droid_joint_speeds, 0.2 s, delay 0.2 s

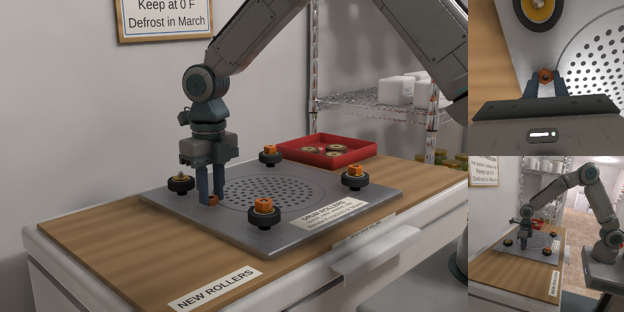R joints -6 34 12 100 -9 46 22, 565 132 49, 1 0 -100, 0 -100 0, 26. Torso joints 489. Camera -137 674 381, 73 -63 -27, -66 -75 -4

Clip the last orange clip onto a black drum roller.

[0.03, 0.18, 0.02, -0.69, 0.00, 0.51, -0.11, 1.00, 0.000]
